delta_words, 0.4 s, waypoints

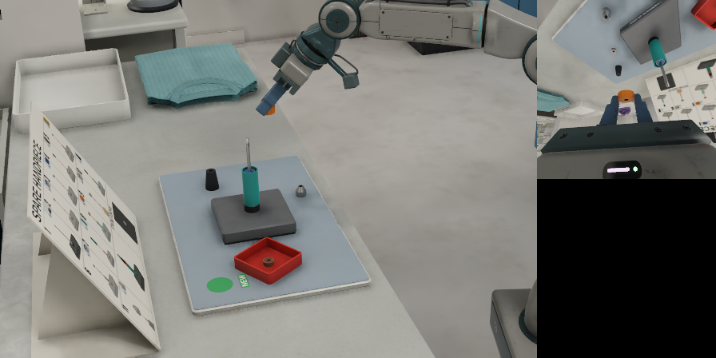R -36 638 1508, -62 77 16, -26 0 -97, 27. Base. Camera 852, -2 47 88, 100 5 0

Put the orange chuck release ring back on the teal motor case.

R left 35 up 7 near 71 tipaway 0 close 27
